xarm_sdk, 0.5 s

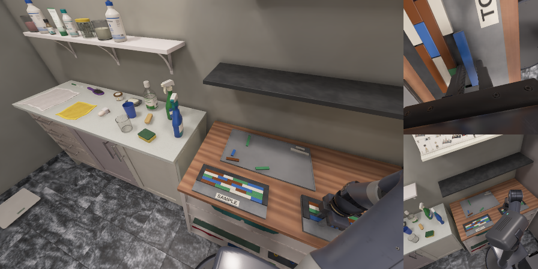R 411 -182 848, 0 0 -100, -100 -2 0, 23. Base. Camera 17 186 1535, 67 29 -68, 40 -92 0
arm.set_servo_cartesian([411.4, -181.9, 847.8, 179.8, -0.1, -88.7])
arm.set_gripper_position(178)
base.move(0.0, 0.0, 0.0)

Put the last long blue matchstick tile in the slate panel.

arm.set_servo_cartesian([402.5, -185.6, 859.2, 179.9, -0.2, -88.7])
arm.set_gripper_position(164)
base.move(0.0, -0.1, 0.0)
